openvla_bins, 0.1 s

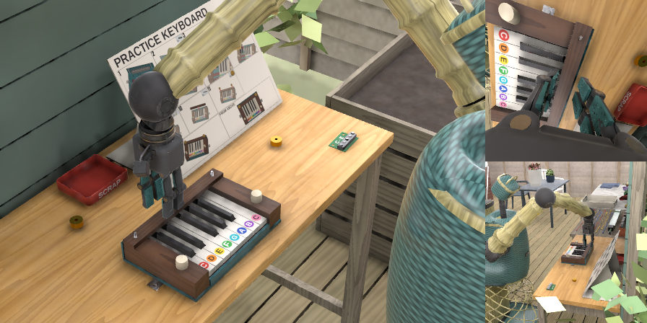R -151 72 1477, 1 80 61, -80 -36 48, 37. Camera 1049, 0 -79 -61

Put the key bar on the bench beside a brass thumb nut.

128 131 130 128 128 128 86
